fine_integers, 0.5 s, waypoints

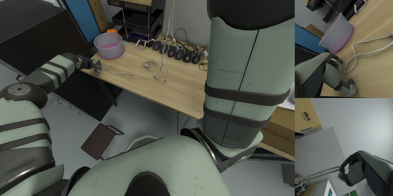R 473 -254 1387, 16 -61 -77, 65 -52 55, 0, tips 13 33 91, 16 44 92, 5 38 53, -9 36 47. L 717 130 757, 9 -2 -100, -95 30 -9, 37, tips 13 -6 95, 13 -73 95, 5 -37 62, -8 -34 55. Camera 116 -21 1282, 45 -16 -88, -33 -94 0
47251,-25363,138679,22751,9271,-1110,0,1289,3303,9100,1575,4437,9215,535,3755,5269,-883,3609,4694,71728,13021,75747,-18231,24811,-1121,3651,1253,-603,9455,1274,-7346,9544,537,-3682,6228,-827,-3378,5527

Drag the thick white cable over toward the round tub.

47244,-25357,138688,22647,9212,-1074,24,1536,4061,8627,1640,3759,8818,532,3661,5360,-892,3536,4759,71556,12908,77196,-18231,24812,-1121,3743,1226,-518,9431,1280,-7357,9537,538,-3692,6259,-830,-3377,5539
